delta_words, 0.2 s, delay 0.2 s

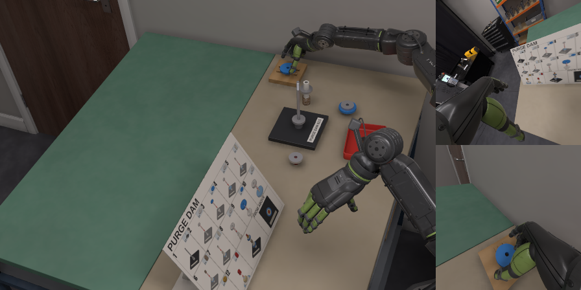R 109 1401 1808, -49 87 -10, -21 0 98, 56, tips 14 -2 125, 15 95 125, 6 43 74, -10 40 66, -21 40 59. L 131 1095 860, 0 100 0, 98 0 21, 96, tips 15 12 123, 21 -106 124, 4 -106 125, -13 -107 122, -28 -104 102. Base. Camera 1459, -7 70 71, 99 10 0

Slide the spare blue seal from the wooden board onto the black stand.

R right 4 down 18 away 1 close 10t500506500i500491500m500500500r500500500l500500499 L right 0 B500500500
